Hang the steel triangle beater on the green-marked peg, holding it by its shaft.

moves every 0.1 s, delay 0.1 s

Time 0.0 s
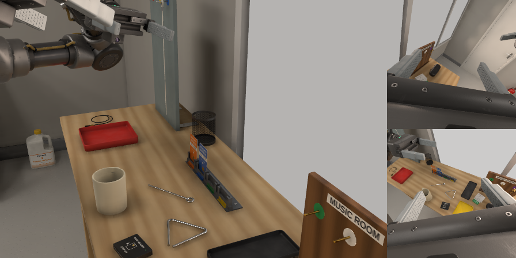C523 R463517379549549572585489449110e451506278 L479530434564512424427478435110e434558536

hold
B500500505
B500500519
R500500501 B500500537
L499500503 B500500552
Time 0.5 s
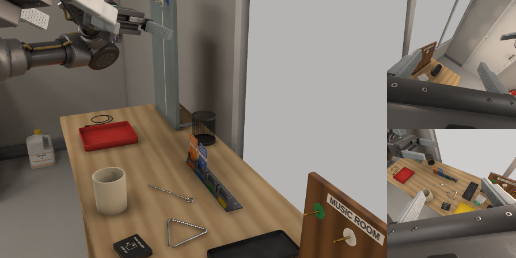C523 R464517382547549574587489452110e453506280 L478530438567512426430478433110e431558537

L499500504 B500500561
B500500563
R499500500 B500500560
B500500549
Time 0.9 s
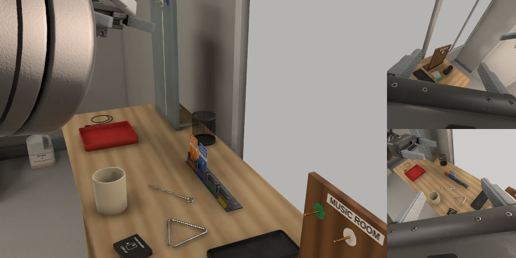C523 R466517402532550581594489469110e473506297 L469530459579512440443478421110e406558547

B500500535
B500500516
R501500498 L501500498
hold
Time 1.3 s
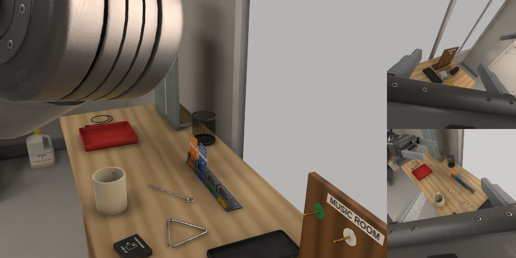C523 R465517411525550583597489477110e484506310 L463530468584512447450478416110e390558551

hold
hold
hold
R501504504499502502500
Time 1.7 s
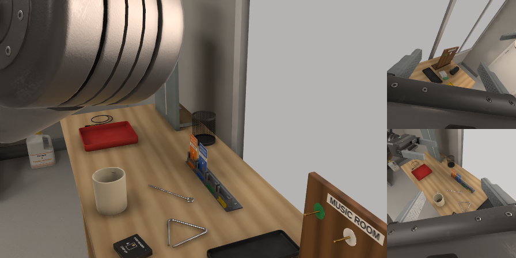C523 R465517410525549583597489477110e483506309 L464530467584512447450478416110e390558551

R504510506498504505500e499495505
R508517511497507508500e497490506
R510521514497509510460e497488508
R510525517496511512460e497485513
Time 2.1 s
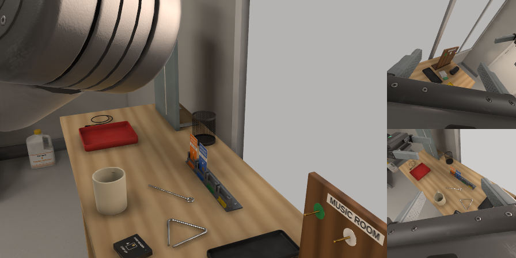C523 R467522413527554580595496470110e483504311 L464530467584512447450478416110e390558551

R511529519495512514460e498484517
R512529519495512514460e500486521
R512529519496512514460e505492527
R511530519496513514467
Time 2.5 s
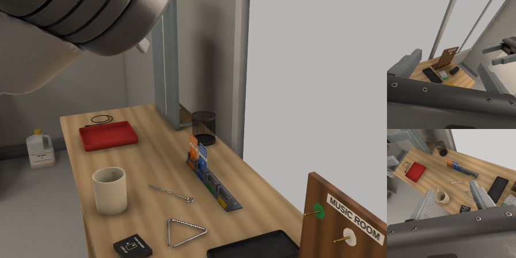C523 R472534421528565571588512454062e483498318 L464530467584512447450478416110e390558551

R511529519495512514500
R511530519495512514500e506497529
R510530518495513514500e504497527
R509529518495513514500e507501528
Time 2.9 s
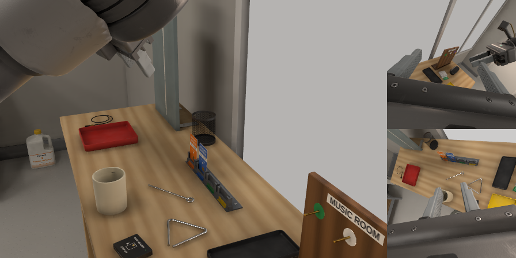C523 R477546429525575561574525438036e487498331 L464530467584512447450478416110e390558551

R509529518495512514500
R510529519496512514500
R510530519496512514500
R509529518495512513500
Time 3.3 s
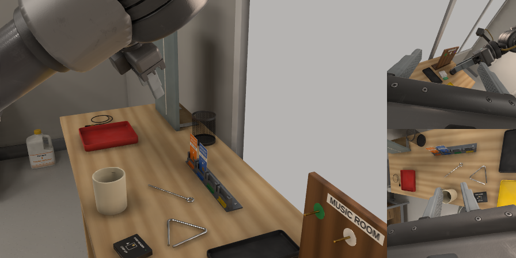C523 R481559437519584552555534424036e490500344 L464530467584512447450478416110e390558551

R508529518495512513500
R508529518495512514500
R508530518495513514500
R508530518496513514500
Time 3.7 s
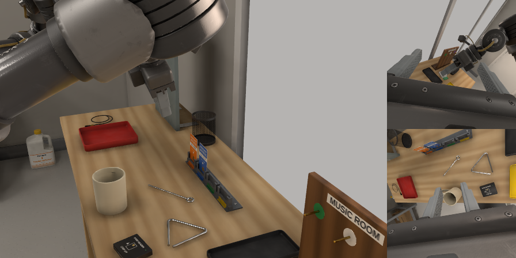C523 R485571445509590542534537413036e494507355 L464530467584512447450478416110e390558551

R507530518496512514500
R507530518496512514500e504519524
R506529518495512514500
R506529518495512513500
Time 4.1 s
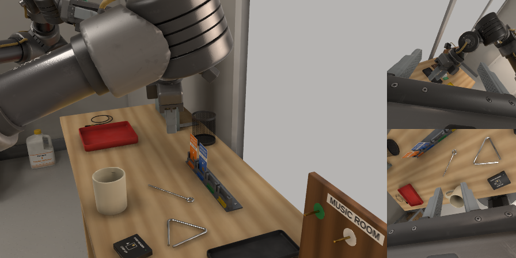C523 R488584452497593536510536407036e497516366 L464530467584512447450478416110e390558551

R506530518495513514500
R506531518496513514500
R505531518496513514500
R504530517496512514500
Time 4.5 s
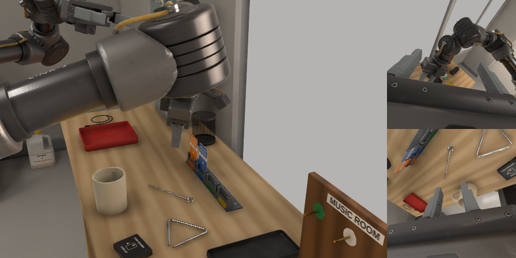C523 R491597460484594531486528405036e498526376 L464530467584512447450478416110e390558551

R504530517495512514500
R503531517495512513500
R502531517495512513500
R501532515496512514500
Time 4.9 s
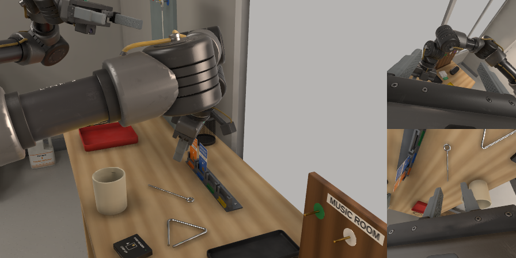C523 R492610467470591528465516408036e497537387 L464530467584512447450478416110e390558551

R500532514496512514500
R499531513496511512500
R498529512497509509500
R497525508498506505500
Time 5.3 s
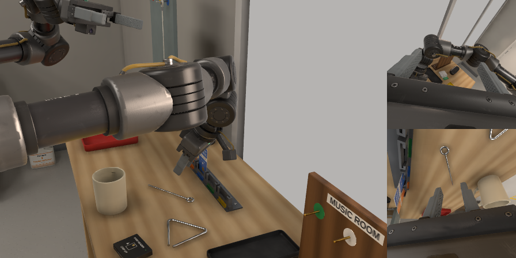C523 R492623473457586528448503414036e492548398 L464530467584512447450478416110e390558551

R497519505
R499510502
hold
hold
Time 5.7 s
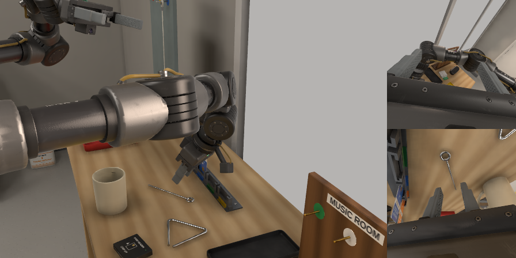C523 R491630475456585529445500416036e490554402 L464530467584512447450478416110e390558551

hold
R496505502
R493511504
R489518506
R489523506
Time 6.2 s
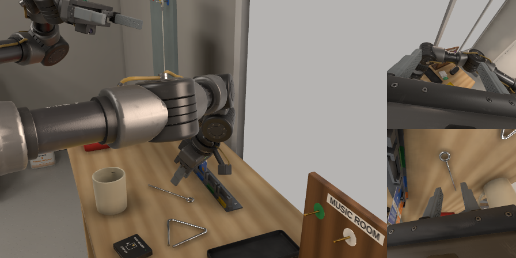C523 R490632476456585529445500416036e489556403 L464530467584512447450478416110e390558551

R490523505
R493519504
R496513503
R498509501
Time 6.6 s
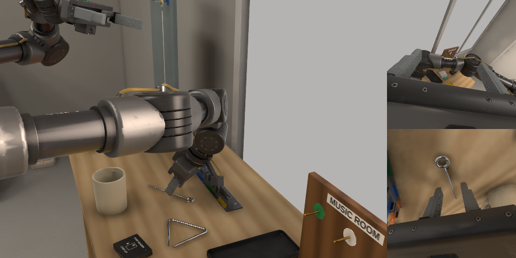C523 R486641478456585529445500416036e487562405 L464530467584512447450478416110e390558551

R499505500500499500500
hold
hold
R500500500500501500464
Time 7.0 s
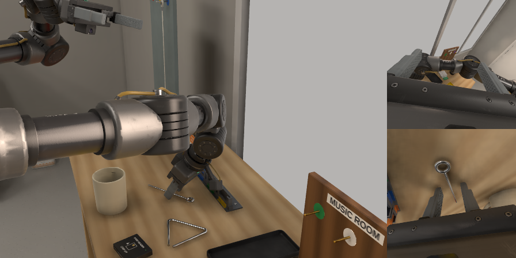C523 R485643478456585529446500416036e486563406 L464530467584512447450478416110e390558551

hold
hold
hold
hold
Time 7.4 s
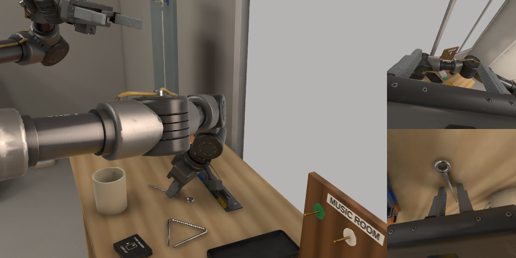C523 R485643479456585529445500416015e486563406 L464530467584512447450478416110e390558551

hold
R500499500
R500494499
R500487499
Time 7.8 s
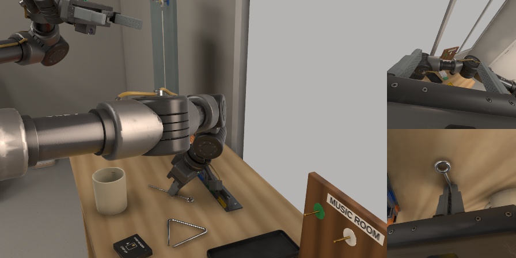C523 R485643478456585529445500416004e486563406 L464530467584512447450478416110e390558551

R502477497
R503469494
R504468490
R505470488
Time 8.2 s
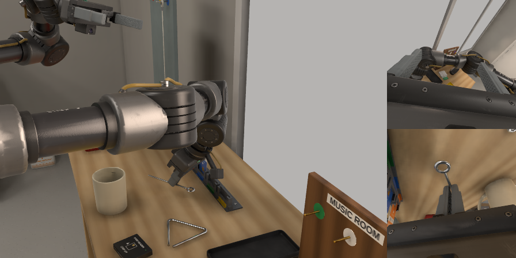C523 R486633477456585529445500416004e489558402 L464530467584512446450478416110e390558551

R504478489
R503486492
R501493496
hold
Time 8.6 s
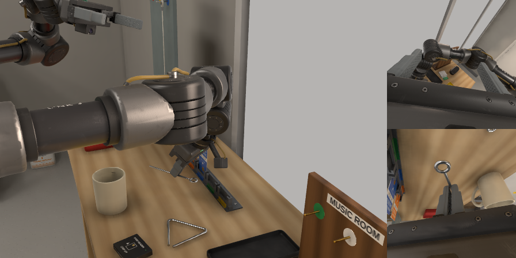C523 R488625473456585529445500416004e493553397 L464530467584512447450478416110e390558551

hold
hold
R501496496500498497500
R502492492500497494500
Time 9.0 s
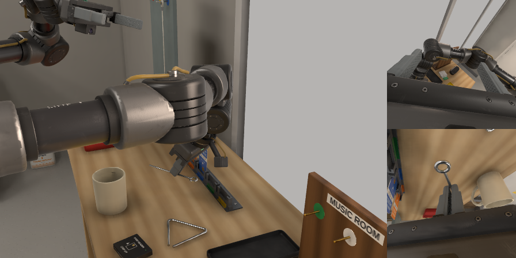C523 R488625473456585529446500416004e493552396 L464530467584512447450478416110e390558551

R504487485499495490500e508480485
R505485478499493486500
R508483472498492483500
R510484468498492483500
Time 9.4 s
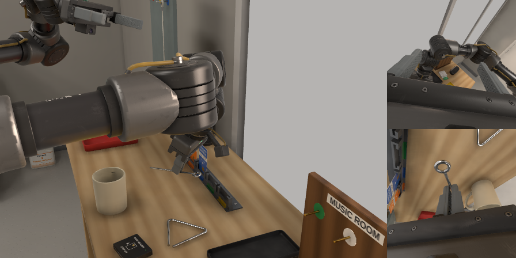C523 R490619466469592525453508412004e496545390 L464530467584512446450478416110e390558551

R512486465498492482500
R514488463498492482500
R516490460498492482500e505473469
R517491459498491482500e503471469
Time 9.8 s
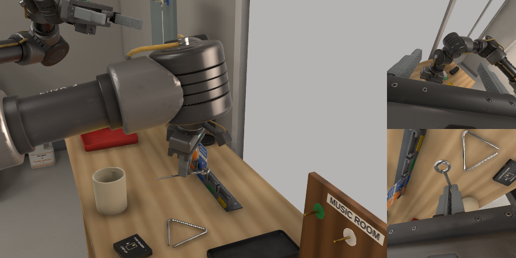C523 R495614451491598520467516407004e500536379 L464530467584512446450478416110e390558551

R518493458498491482500e502476469
R519495458498492482500
R521497456498492482500
R523498456498492482500
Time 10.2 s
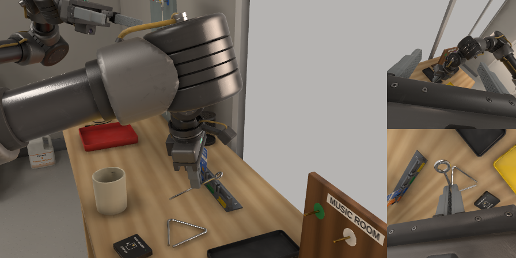C523 R503611433515597518483520404004e501527365 L464530467584512446450478416110e390558551

R524499458498492482500
R524499460498492481500
R524500460498492481500e500500468
R525501462498492482500e500505466
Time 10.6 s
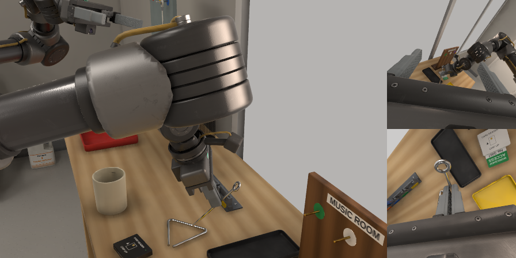C523 R512611416538591519501520402004e502526351 L464530467584512446450478416110e390558551

R526502464498492482500e499508466
R526503466498491481500
R526503470498491481500
R526503474499492482500
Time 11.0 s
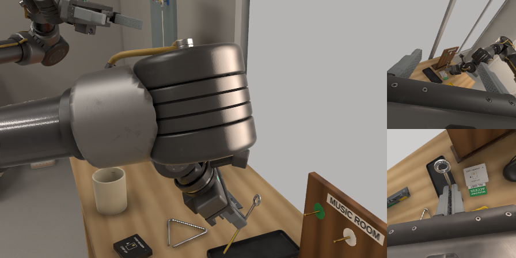C523 R523611401558578522518515403004e501529336 L464530467584512446450478416110e390558551

R527504477499492482500
R526504480499491482500
R524504485499492483500
R522502490499493485500
